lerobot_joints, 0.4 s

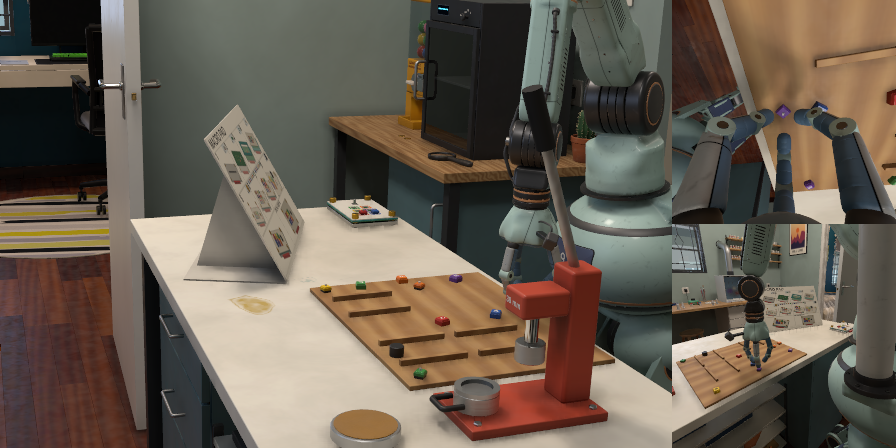R joints -33 27 133 -16 15 86, 274 196 49, 0 -1 -100, 79 -61 0, 27, tips 0 -22 147, 19 11 147, -19 11 147. Torso joints 285. Base. Camera 1094 1587 590, -32 -91 -26, -95 32 2
{"j1.pos": -33.5, "j2.pos": 26.7, "j3.pos": 132.8, "j4.pos": -16.3, "j5.pos": 15.5, "j6.pos": 86.4, "grip.pos": 19, "thumb_x.pos": 0.0, "thumb_y.pos": -22.0, "thumb_z.pos": 146.7, "index_x.pos": 18.6, "index_y.pos": 11.1, "index_z.pos": 146.9, "middle_x.pos": -18.6, "middle_y.pos": 10.8, "middle_z.pos": 146.5, "t1.pos": 285.2, "forward.pos": 0.0, "left.pos": 0.0, "turn_left.pos": 0.0}

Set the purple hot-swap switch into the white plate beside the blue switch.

{"j1.pos": -33.4, "j2.pos": 27.4, "j3.pos": 132.8, "j4.pos": -16.6, "j5.pos": 14.6, "j6.pos": 86.8, "grip.pos": 19, "thumb_x.pos": 0.0, "thumb_y.pos": -22.0, "thumb_z.pos": 146.7, "index_x.pos": 18.6, "index_y.pos": 11.2, "index_z.pos": 146.9, "middle_x.pos": -18.7, "middle_y.pos": 10.8, "middle_z.pos": 146.5, "t1.pos": 285.3, "forward.pos": 0.0, "left.pos": 0.0, "turn_left.pos": 0.0}
